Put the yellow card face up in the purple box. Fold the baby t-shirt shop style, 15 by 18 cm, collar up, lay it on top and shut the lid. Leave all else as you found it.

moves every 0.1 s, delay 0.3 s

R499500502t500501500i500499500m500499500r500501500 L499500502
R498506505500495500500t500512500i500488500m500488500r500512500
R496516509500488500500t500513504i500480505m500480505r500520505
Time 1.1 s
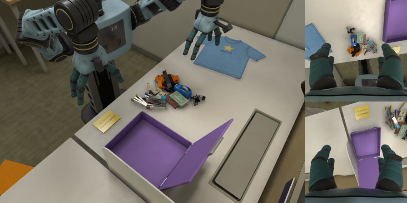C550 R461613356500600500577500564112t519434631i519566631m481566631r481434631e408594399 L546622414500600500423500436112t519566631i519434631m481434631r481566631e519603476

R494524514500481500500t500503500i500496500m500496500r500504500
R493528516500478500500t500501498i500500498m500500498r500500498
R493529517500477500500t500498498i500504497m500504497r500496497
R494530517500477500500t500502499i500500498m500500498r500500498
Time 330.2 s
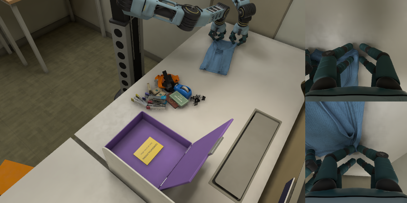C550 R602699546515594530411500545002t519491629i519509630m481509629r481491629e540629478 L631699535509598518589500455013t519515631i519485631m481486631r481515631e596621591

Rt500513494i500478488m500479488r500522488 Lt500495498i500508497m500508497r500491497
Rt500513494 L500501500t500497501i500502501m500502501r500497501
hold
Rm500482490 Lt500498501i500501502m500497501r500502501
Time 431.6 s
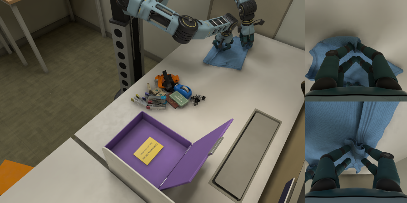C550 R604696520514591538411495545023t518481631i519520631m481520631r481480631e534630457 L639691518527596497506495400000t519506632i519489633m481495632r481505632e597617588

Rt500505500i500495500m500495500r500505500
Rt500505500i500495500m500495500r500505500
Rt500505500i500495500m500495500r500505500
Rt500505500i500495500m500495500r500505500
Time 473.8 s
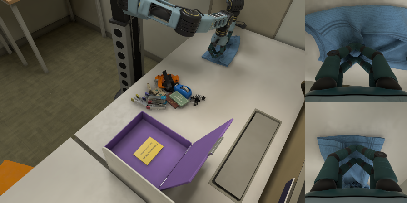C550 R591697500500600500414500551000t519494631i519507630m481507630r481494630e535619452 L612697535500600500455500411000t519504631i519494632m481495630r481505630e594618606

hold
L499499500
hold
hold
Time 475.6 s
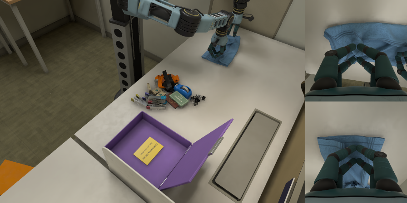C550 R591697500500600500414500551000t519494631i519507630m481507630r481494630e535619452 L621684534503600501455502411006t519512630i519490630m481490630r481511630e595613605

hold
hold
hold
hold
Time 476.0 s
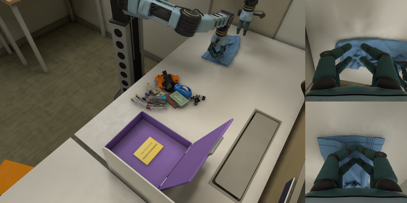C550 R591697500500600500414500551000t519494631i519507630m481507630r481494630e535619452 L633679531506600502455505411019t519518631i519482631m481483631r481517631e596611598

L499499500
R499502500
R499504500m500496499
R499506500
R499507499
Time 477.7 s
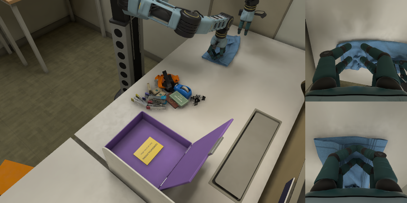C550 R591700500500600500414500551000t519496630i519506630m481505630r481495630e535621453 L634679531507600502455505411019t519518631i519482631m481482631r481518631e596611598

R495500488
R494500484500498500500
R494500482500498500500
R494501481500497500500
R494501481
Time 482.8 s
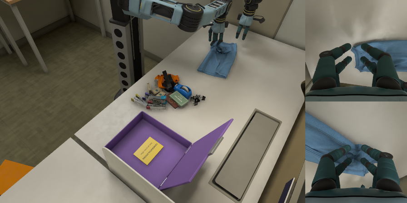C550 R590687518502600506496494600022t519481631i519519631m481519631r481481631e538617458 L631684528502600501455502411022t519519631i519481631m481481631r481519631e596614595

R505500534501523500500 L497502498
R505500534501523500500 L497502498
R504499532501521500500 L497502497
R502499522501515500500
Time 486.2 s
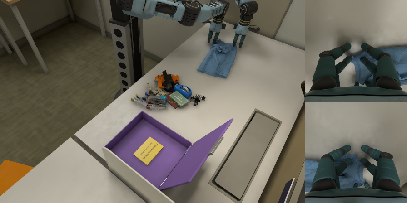C550 R595699540501600508541492591022t519481631i519519631m481519631r481481631e541626483 L631699528503600499455500411022t519519631i519481631m481481631r481519631e595620594

L499500500
L499502500
R499501500 L499504500
Rr500499501 L499505499
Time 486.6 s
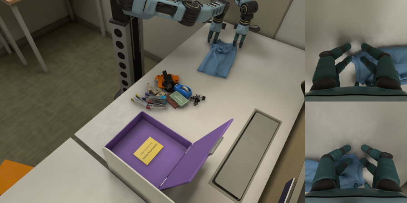C550 R595699540501600509541492591022t519481631i519519631m481519631r481481631e541626483 L631699528503600499455500411022t519519631i519481631m481481631r481519631e596620594

L499504499
R499501499 L499504500
R499502499t500501500i500499500m500499500r500501500 Lt500499500m500501500
Rt500506498i500492497m500492497r500508497 Lt500495498i500507498m500507498r500495499
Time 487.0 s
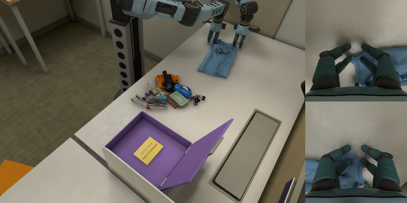C550 R595699540501600509541492591022t519481631i519519631m481519631r481481631e541626483 L631700528503600499455500411022t519519631i519481631m481481631r481518630e595621593

Rt500504500i500496500m500496500r500503500 L499502501t500497500i500504500m500504500r500498501
R499501500t500505499i500492498m500492498r500507498 Lt500496499i500505499m500505499r500496500
Rt500500501i500500501m500501501r500499501 Lt500491497i500513495m500513495r500487496
R499501500t500506498i500492497m500492497r500508498 L499502501500500499500t500498499i500503499m500503499r500499500
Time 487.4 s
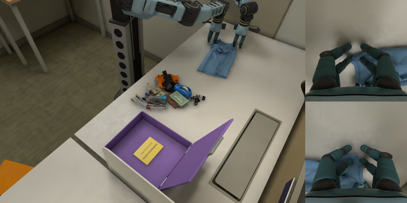C550 R595699540501600509541492591016t519484630i519516630m481515630r481485630e541626483 L631700528503600498455500411016t519516630i519484630m481484630r481516630e595621593

Rt500499501i500502501m500502501r500497502 Lt500495498i500509497m500509497r500492498
Rt500503499i500495499m500495499r500504500 Lt500502501i500498501m500499501r500501501
Rt500498501i500503502m500503502r500497502 L499501500t500495498i500508497m500509496r500491497
R499501500t500505498i500493498m500493498r500506498 Lt500505502i500494503m500496502r500505502
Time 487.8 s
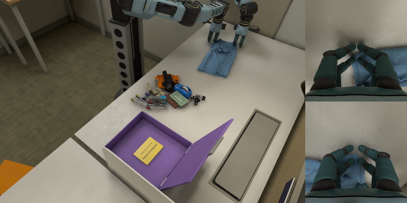C550 R595700540501600509541492591006t519488630i519511629m481511629r481490629e541626483 L631700528503600498455500411003t519511629i519492628m481491629r481510628e595621593

Rt500500501i500502501m500502501r500497501 L499502500t500499500i500503500m500505499r500496499
Rt500503499i500495498m500495498r500504499 Lt500501502i500495503m500495502r500506502
Rt500500501i500502502m500501501r500498502 Lt500497499i500504498m500505498r500496499
Rt500505498i500492497m500491497r500506498 Lt500500502i500496503m500498502r500501503
R499501500t500498501i500503502m500501501r500497502 Lt500497499i500506498m500507498r500496500
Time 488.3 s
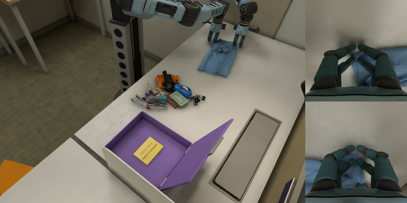C550 R595700540501600509541492591004t519489630i519509630m481510630r481491629e541626483 L631700528503600498455500411001t519511629i519493629m481491629r481509628e595621593

Rt500505498i500492497m500491496r500508497 Lt500501501i500496502m500499501r500502502
Rt500502502i500499502m500502501r500496502 Lt500497499i500505498m500506498r500497499
Rt500502501 Lt500498501i500501502m500503501r500504502
Rt500503501i500498502 Lt500497501
Rt500505500i500495500 Lt500497501i500502501m500504501r500504502
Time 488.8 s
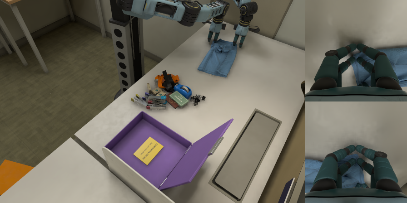C550 R595700540501600509541492591000t519492630i519506629m481509630r481492629e541626484 L631700528503600498455500411000t519509630i519493630m481491630r481509629e595621593

Rt500506499i500494499 Lt500495500i500505500m500505500r500504502
Rt500507499i500494499 Lt500494500i500506500m500506500
Rt500507497i500489495m500492497r500505499 Lt500493499m500507499
Rt500513493i500479489m500482492r500515494 Lt500492496i500511494m500511495r500494498
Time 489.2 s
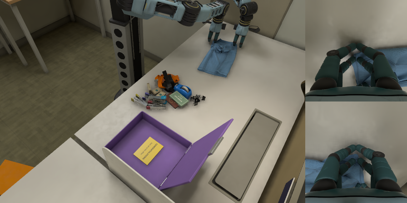C550 R595700540501600509541492591000t519494632i519506632m481511631r481491630e541626484 L631700528503600498455500411000t519507632i519493632m481493632r481510629e595621593

Rt500519488i500469480m500473485r500524487 L499502499t500484492i500523487m500521489r500482493
Rt500520488i500468479m500472484r500525486 Lt500479487i500532479m500530480r500473486
Lt500479487i500532479m500530480r500473485
L499502500
hold
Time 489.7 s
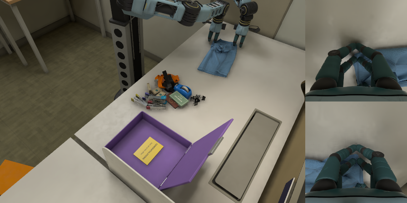C550 R595700540501600509541492591000t519496631i519506633m481509631r481492629e541626484 L632700528503600498455500411000t519504632i519494632m481495632r481510630e595621593

Rr500525485
hold
hold
Rm500473483
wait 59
R498496498501500501500 L498497498
R498491497 L497492496
R497486496 L496487495501499499500
R497483495502500500500 L496483494502499499500
R496482495 L496481494503500499500
R496483495502500499500 L496482494502500499500
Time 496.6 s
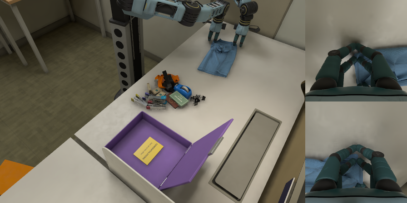C550 R595699540501600509541491591000t519496631i519506633m481508631r481492630e541626483 L631699528503600498455500411000t519504631i519494633m481495632r481510630e595621593

R497488497 L497488496502500499500
hold
L498498499
hold
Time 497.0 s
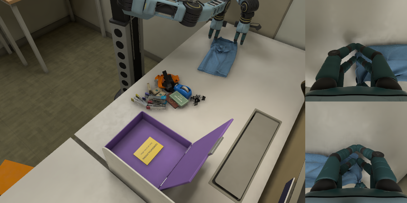C550 R594693538501599511541490591000t519496631i519506633m481508631r481492630e541623478 L630693526504600501455503411000t519504631i519494633m481495632r481510630e596618592

hold
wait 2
L499499500
hold
hold
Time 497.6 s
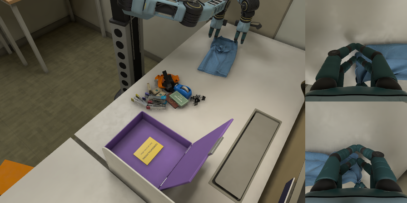C550 R594692538501599512541489591000t519496631i519506633m481508631r481492630e541623477 L630692526505600502455504411000t519504631i519494633m481495632r481510630e596617592

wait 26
R496491493502500499500 L495489492501500498500
R492482487505501498500 L492479484503500497500
R490475481507502497500 L489471478504500496500
R488473479508502496500 L488470476505500496500
R486475475508502496500 L486472472505500496500
R485477472508502496500 L484474467506499496500
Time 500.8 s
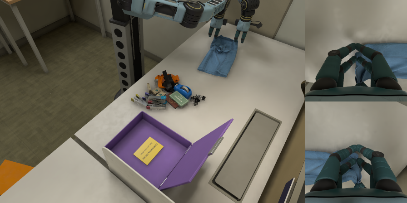C550 R593688536503599515541485590000t519496631i519506633m481508631r481492630e541622472 L629688523507600503455506411000t519504631i519494633m481495632r481510630e596616590

R483479468507501496500e478502452 L482475463506499495500
R482480466507501496500e474508454 L481477461506499495500
R481485464507501496500e470509455 L480481459505500495500
R480489462507502496500e466508456 L478486457505500495500
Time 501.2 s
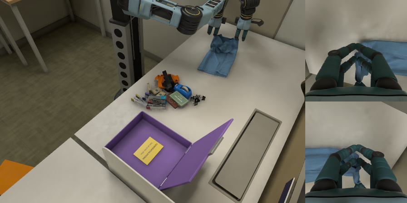C550 R589680527509597524542475587000t519496631i519506633m481508631r481492630e537619456 L625679513511599510456514411000t519504631i519494633m481495632r481510630e597612582

R479493461507502496500 L477490456504500495500
R480495462507501496500 L478492458503500495500
R486497473505501497500 L484495470502500496500
L491497485
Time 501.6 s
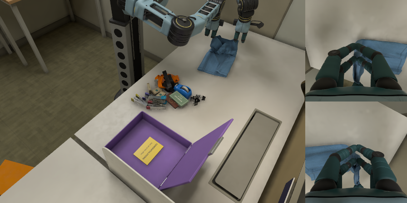C550 R582675515515594532542465584000t519496631i519506633m481508631r481492629e527621440 L618673499517597516458522412000t519504631i519494633m481495632r481510630e594609567

hold
hold
hold
hold
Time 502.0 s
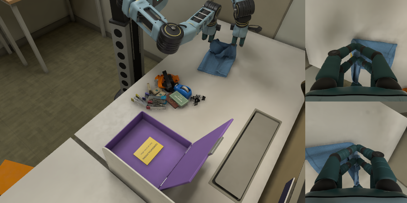C550 R578674506518591537542459581000t519496631i519506633m481508631r481492629e517623430 L613671489521596519459526413000t519504631i519494633m481495632r481510630e589609554

hold
hold
hold
hold
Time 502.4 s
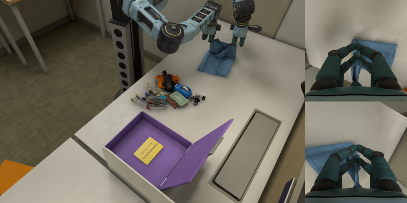C550 R578674507518591537542459581000t519496631i519506633m481508631r481492629e517623430 L613671489521596519459526413000t519504631i519494633m481495632r481510630e589609554

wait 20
L499499502
R500499503 L500499504500499500500 B500499499
R501499505500499500500 L502499507 B500498497
R503499509 L504500511500498500500 B500496495
R505500512500498500500 L506500515 B499494493
R507500516500497500500 L508500519500498500500 B499492490
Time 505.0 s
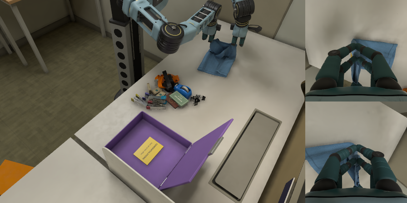C550 R578674507518591537542459581000t519496631i519506633m481508631r481492629e517623430 L613671489521596519459526413000t519504631i519494633m481495632r481510630e589609554

R508500519500497499500 L510499523500497500500 B499490488
R509499522500497499500 L511499526500497500500 B499489487
R511499525500497500500 L513499529500496500500 B499487485
R512499528500496500500 L515499533500496500500 B499486483
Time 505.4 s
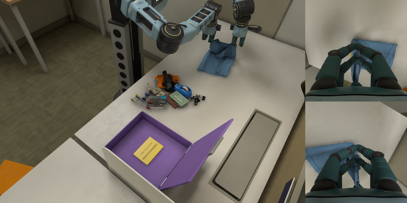C550 R578674506518591537542459581000t519496631i519506633m481508631r481492629e516623430 L613671489521596518459526413000t519504631i519494633m481495632r481510630e590608554

R513499530500495500500 L516499536501495500500 B499486482
R514500531500495499500 L517499538501495500500 B499485482
R515499533500495499500 L517499540500495500500 B499484481
R515499534500495499500 L518499540500495500500 B499484481
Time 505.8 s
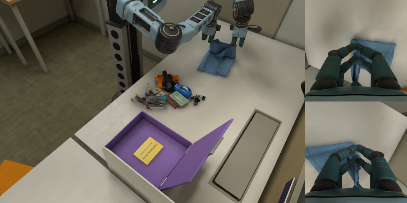C550 R578674506518591536542460581000t519496631i519506633m481508631r481492629e515623431 L613671488521596518458525413000t519504631i519494633m481495632r481510630e591608554

R514499534501495500500 L518499540500495500500 B499484480
R515499535501495500500 L518499541501495500500 B498484480
R514499534500496499500 L517499540501495500500 B498484481
R514499532500496499500 L516499539501495500500 B499485482
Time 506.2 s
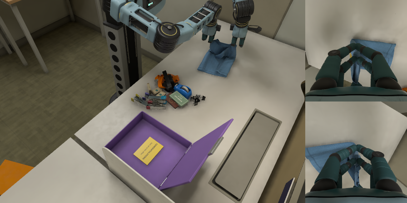C550 R578674505518591536542460581000t519496631i519506633m481508631r481492629e513624432 L613671488521596518459525413000t519504631i519494633m481495632r481510630e592607554

R513499531500496499500 L516499537500495500500 B499486482
R513500529500496499500 L516500534500495500500 B499486483
R511499527500496499500 L514500531500496500500 B499487485
R510499524500496499500 L511499528501496500500 B499489487
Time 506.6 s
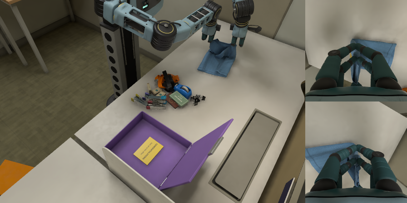C550 R578674506518591536542460581000t519496631i519506633m481508631r481492629e510623436 L613671489521596518459526413000t519504631i519494633m481495632r481510630e592607554

R509499521 L510499525501497500500 B499491488
R507499518500497500500 L509499522501497500500 B499492490
R505499514 L507499517500498500500 B500494493
R503499510 L505499512 B500495495
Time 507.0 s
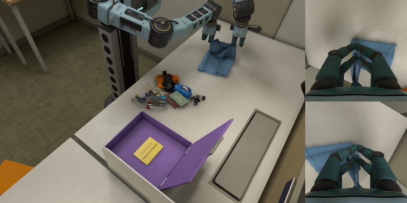C550 R578674506518591536541459581000t519496631i519506633m481508631r481492629e507623440 L613671489521596518459526412000t519504631i519494633m481495632r481510630e590607554

R502499506500499499500 L503499508500499500500 B500497497
hold
hold
R499500501
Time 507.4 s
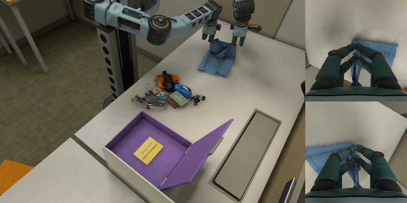C550 R578674507517591537541460582000t519496631i519506633m481508631r481492629e505622443 L613671490521596518459526412000t519504631i519494633m481495632r481510630e589607554

hold
hold
Lr500473485
hold
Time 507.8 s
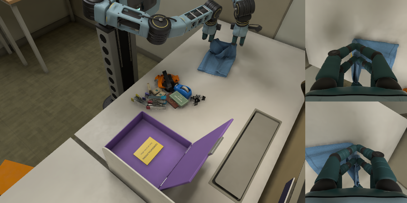C550 R578674507518591537541459582000t519496631i519506633m481508631r481492629e505622444 L614671491520596519460526412000t519504631i519494633m481496632r481510630e588607555

R499499500
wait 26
R492502488503500498500 L492502486504500497500
R487505477506500497500 L486505472507500495500
R482507467508501496500 L481508460510499493500
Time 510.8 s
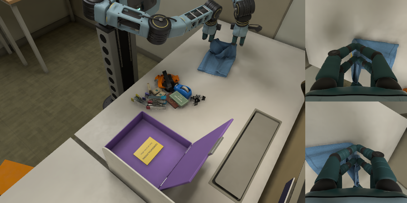C550 R579674507518591537541459582000t519496631i519506633m481508631r481492629e505622444 L614671490521596519460526412000t519504631i519494633m481496632r481510630e588607555

R481508464509501495500 L479510457511499493500
R482512467509500495500 L481514461511499493500
R483517471509500496500 L482518466510499493500
R484520474509500496500 L483522470509499493500
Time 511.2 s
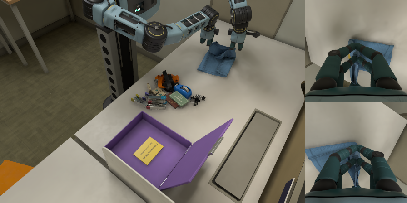C550 R575676500521588542540453579000t519496631i519506633m481508631r481493629e501625435 L610673481525593527462535415000t519504631i519494633m481496632r481510630e588608544

R485521474509500496500 L484524471509499493500
R487522476508500496500 L486524473508499494500
R489522479507500497500 L488524476507499495500
R490522482506500497500 L489524480506499496500
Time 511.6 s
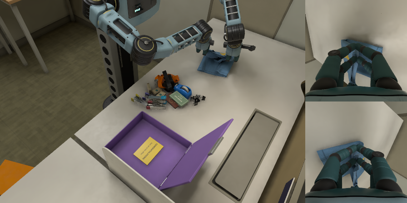C550 R570681490526582551537442573000t519496631i519506633m481509631r481493629e491632423 L604679470532587539466548419000t519504631i519494633m481496632r481510630e583611525

R491521485505500497500 L490523483505500496500
R493515490 L493515488
hold
L498502499500500500500
